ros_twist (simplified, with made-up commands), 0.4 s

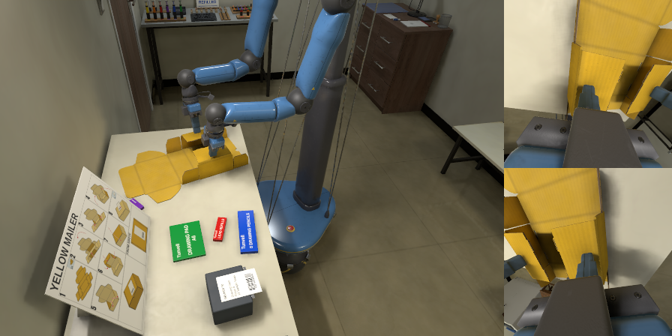R 483 -95 99, 0 28 -96, 0 -96 -28, 0. L 482 86 99, 0 -28 -96, 0 -96 28, 0. Base. Camera 841 1096 929, -36 -67 -65, -89 46 2

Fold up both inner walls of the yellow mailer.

right_twist: {linear: {x: 0.002, y: -0.002, z: 0.133}, angular: {x: 0.00, y: 0.00, z: 0.00}}
right_gripper: {position: 0.000}
left_twist: {linear: {x: 0.000, y: 0.002, z: 0.131}, angular: {x: 0.00, y: 0.01, z: -0.01}}
left_gripper: {position: 0.000}
cmd_vel: {linear: {x: 0.001, y: 0.000}, angular: {z: 0.000}}
